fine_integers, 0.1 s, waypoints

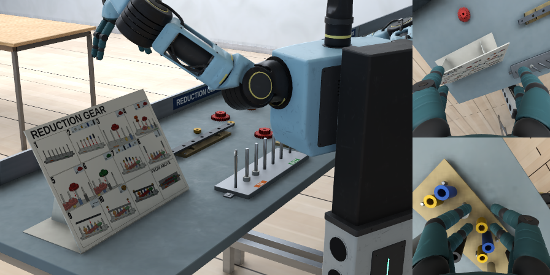R 507 -389 41, -5 -17 -98, -96 26 0, 29, tips 19 -23 131, 19 23 131, -19 22 131, -19 -22 131. L 432 381 388, 0 0 -100, 0 -100 0, 112, tips 19 66 131, 19 -66 131, -19 -66 131, -19 66 131. Base. Camera -1076 1028 733, 81 -48 -34, -51 -86 0
50692,-38911,4110,18164,-23810,1559,2898,1868,-2259,13083,1857,2259,13095,-1857,2244,13102,-1857,-2247,13105,43152,38107,38825,31413,-1,-33,11170,1857,6609,13105,1857,-6611,13103,-1857,-6610,13103,-1857,6612,13102,0,0,0

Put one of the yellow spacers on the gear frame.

50654,-38952,3592,18236,-23761,1468,2887,1868,-2323,13078,1857,2252,13101,-1857,2253,13096,-1857,-2254,13099,43117,38180,38806,31412,-1,-15,11170,1857,6609,13105,1857,-6611,13103,-1857,-6610,13103,-1857,6612,13102,-6,72,-9
